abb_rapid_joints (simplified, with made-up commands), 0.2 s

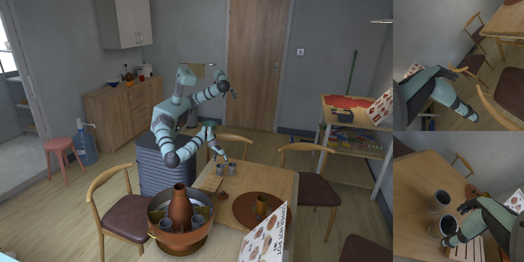R joints 58 62 -36 131 88 -129 126, 498 -217 860, 0 0 -100, 96 -29 0, 68, tips 13 -1 105, 18 79 105, 3 79 105. L joints 134 19 85 125 31 143 5, 350 447 1068, 0 0 -100, -100 9 0, 81, tips 13 10 103, 18 -89 104, 3 -90 105. Torso joints 146. Base. Camera 876 -1447 1658, -36 83 -42, 92 39 -1
T_ROB_R: MoveAbsJ [57.5,61.8,-36.1,131.1,88.5,-128.8,126.4], v10, fine, tool0;
T_ROB_R: g_MoveTo 67.5;
T_ROB_R: Set_thumb [12.6,-0.9,104.5];
T_ROB_R: Set_index [18.1,79.1,105.2];
T_ROB_R: Set_middle [3.1,79.3,105.3];
T_ROB_L: MoveAbsJ [133.9,19.3,85.3,124.6,30.8,143.0,5.4], v10, fine, tool0;
T_ROB_L: g_MoveTo 80.6;
T_ROB_L: Set_thumb [12.7,10.4,103.3];
T_ROB_L: Set_index [17.8,-89.0,104.3];
T_ROB_L: Set_middle [3.4,-89.5,105.3];
Set_torso [146.2];
Set_base [0.0,0.0,0.0];

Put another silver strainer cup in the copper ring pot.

T_ROB_R: MoveAbsJ [57.2,61.9,-35.8,131.0,88.2,-128.5,125.9], v10, fine, tool0;
T_ROB_R: g_MoveTo 67.9;
T_ROB_R: Set_thumb [13.0,-1.8,104.5];
T_ROB_R: Set_index [18.0,79.2,105.2];
T_ROB_R: Set_middle [3.2,79.9,105.3];
Set_base [-0.1,0.0,0.0];
